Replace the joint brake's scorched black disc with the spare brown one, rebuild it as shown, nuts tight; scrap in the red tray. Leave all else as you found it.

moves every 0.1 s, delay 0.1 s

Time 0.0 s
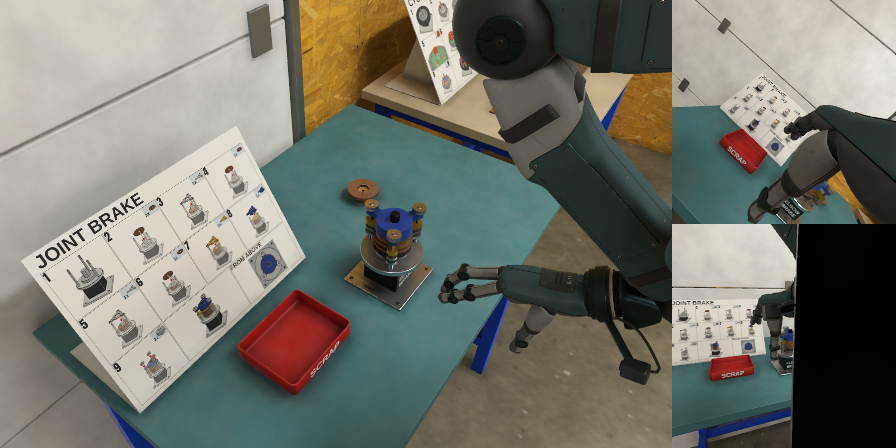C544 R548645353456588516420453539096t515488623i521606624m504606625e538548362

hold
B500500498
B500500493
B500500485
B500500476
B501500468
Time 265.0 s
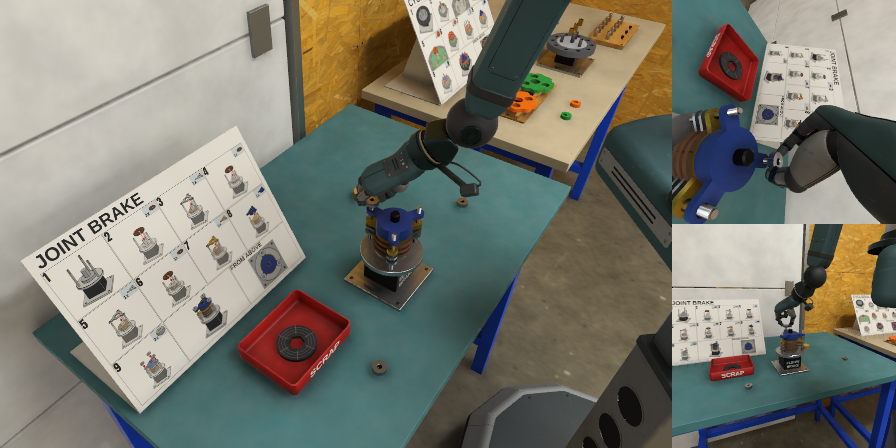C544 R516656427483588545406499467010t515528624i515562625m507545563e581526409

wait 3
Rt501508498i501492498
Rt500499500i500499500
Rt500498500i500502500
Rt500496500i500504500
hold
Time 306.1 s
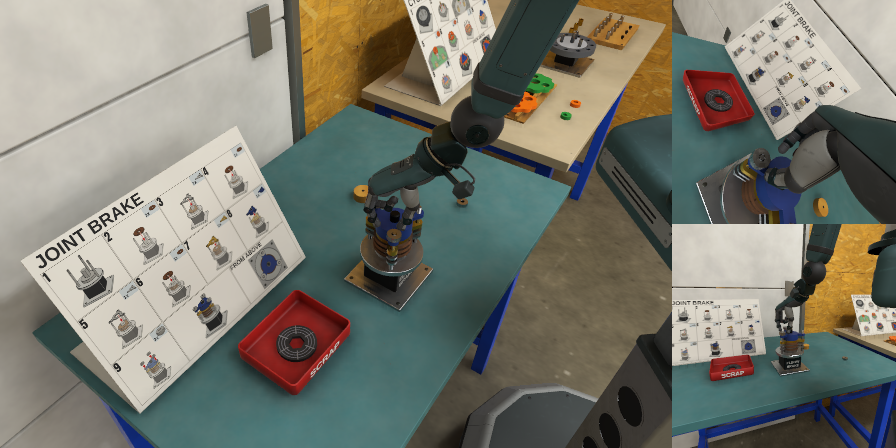C544 R520658413500600500402500518016t513524625i515568625m507543574e582523405

R505499467500493501500t508503500
R515499475500496501500t517508501
R521500490t514513499
R525501504499502500500t503504500
R520500523499506500500t499500500
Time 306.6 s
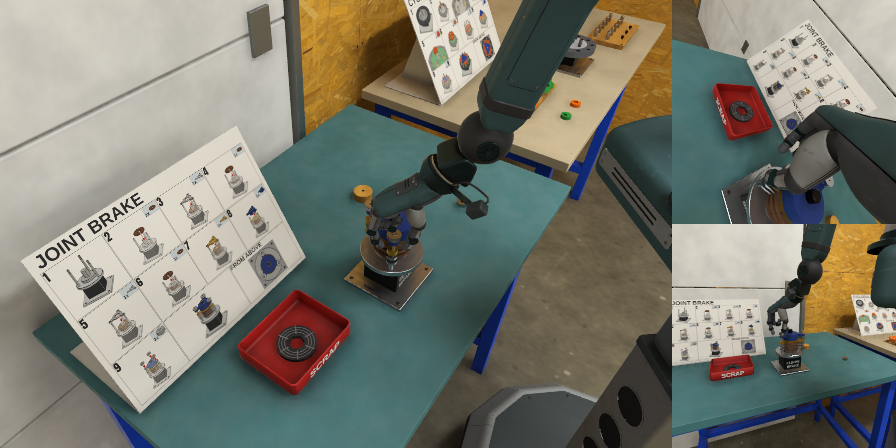C544 R526658402500600500400500509013t517527624i515568625m507543574e583521401

R510500534500509500500
R496500535500508499500i497498500
R488501533i496490499
R481500517i499490499
R476500497500499500500i500498499
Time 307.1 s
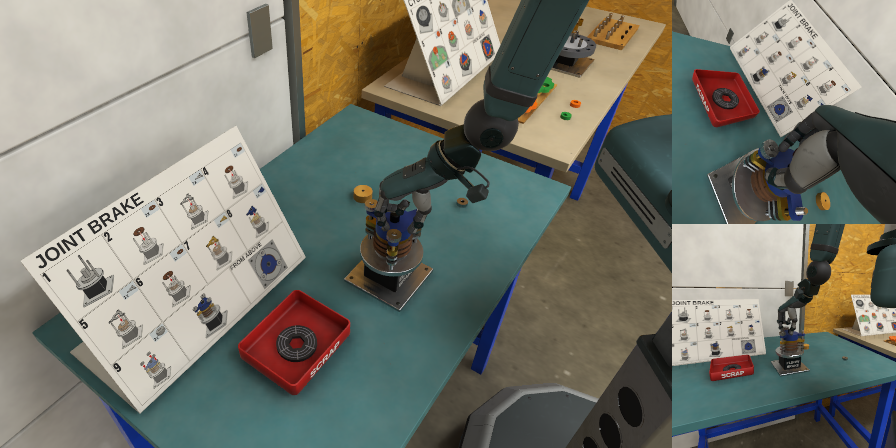C544 R526658415500600500402500519014t515526624i515568626m507543574e583522407

R480500477500495500500
R491500467500492500500i500501500
R505499468500493501500
R515499475500496501500t516506502
R521500487t518513501
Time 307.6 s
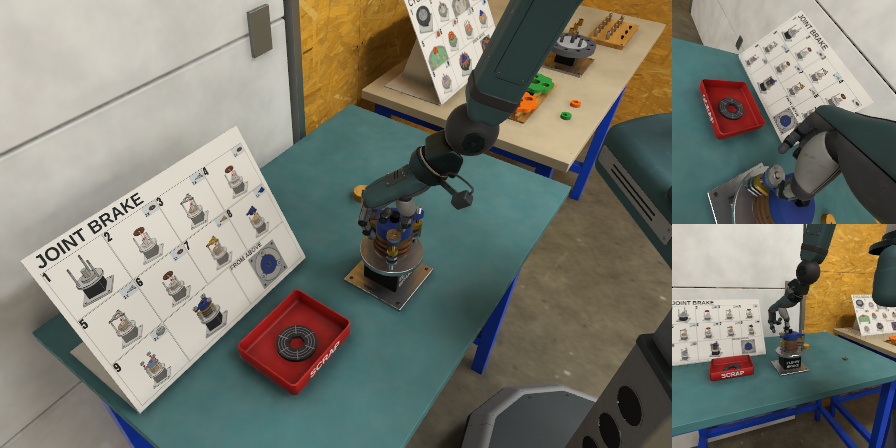C544 R521657404500600500401500510021t506520624i515567625m507543574e582522401

R525501503500502500500t507505500
R520500524500506500500t502500500
R510500536500509500500
R496501535500508499500i497500500
R486501536500506499500t499499500
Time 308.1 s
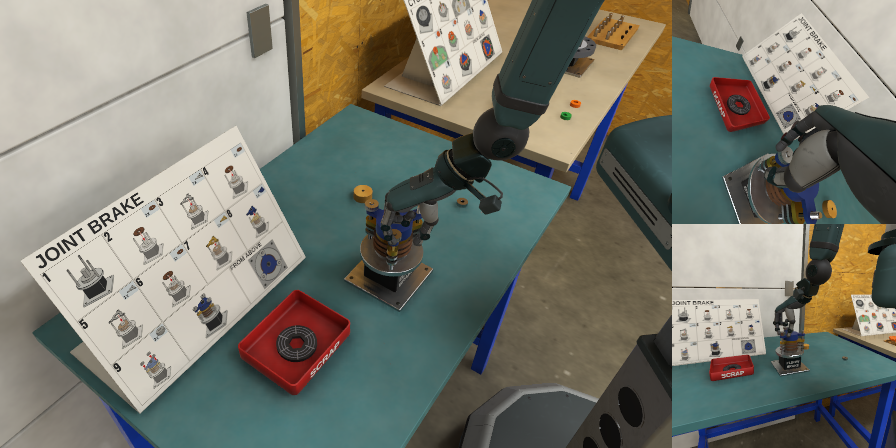C544 R528657406499600500401499515016t516527624i521572626m507543574e584521404

R482501526i495491499
R478499503500499500500i499497499
R481499477501494500500i500499500
R490500465501492500500
R504499468500493501500
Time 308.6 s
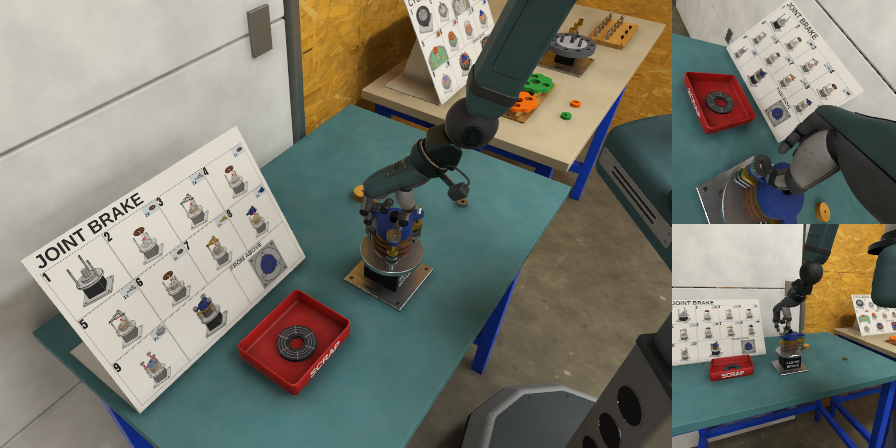C544 R519658410501600500401501514018t502522623i515568625m507543574e581523403

R516500475499496501500t515506501
R523503486t519509502
R524504502499502500500t511504500
R519500524499506500500t504500501
R511499536500509500500t500498500
